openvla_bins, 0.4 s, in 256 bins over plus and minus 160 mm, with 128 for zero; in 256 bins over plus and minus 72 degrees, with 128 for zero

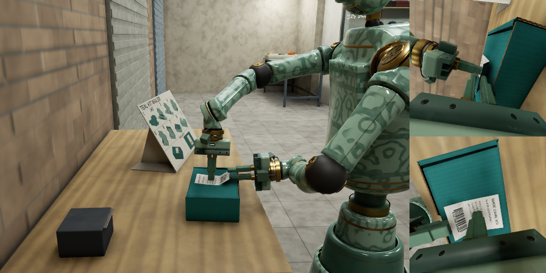R 21 127 1137, -3 99 14, -100 -4 6, 0. L 85 118 1131, -99 6 8, 8 96 26, 12. Base. Camera 525, 0 -96 -27

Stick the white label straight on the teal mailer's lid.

128 127 128 128 128 128 1 145 127 126 128 128 128 28 128 128 128
